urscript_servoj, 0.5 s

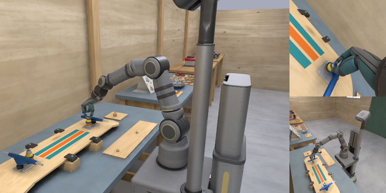R joints 11 14 -1 103 22 30 -33, 542 -59 112, -1 0 -100, 100 9 -1, 2, tips 12 29 104, 14 50 106, 6 36 56. Torso joints 444. Base. Camera -159 841 559, 37 -88 -29, -92 -39 1
servoj([0.1915, 0.2456, -0.0250, 1.7930, 0.3872, 0.5253, -0.5838])
rq_move(249)
set_thumb([0.012, 0.029, 0.104])
set_index([0.014, 0.050, 0.106])
set_middle([0.006, 0.036, 0.056])
set_torso([0.444])
set_base([0.000, 0.000, 0.0000])

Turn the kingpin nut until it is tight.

servoj([-0.4911, 0.3500, -0.5350, 1.7075, -0.4726, 0.7748, 1.2009])
rq_move(255)
set_thumb([0.015, 0.039, 0.100])
set_index([0.015, 0.036, 0.101])
set_middle([0.006, 0.037, 0.053])
set_base([0.000, 0.000, -0.0001])
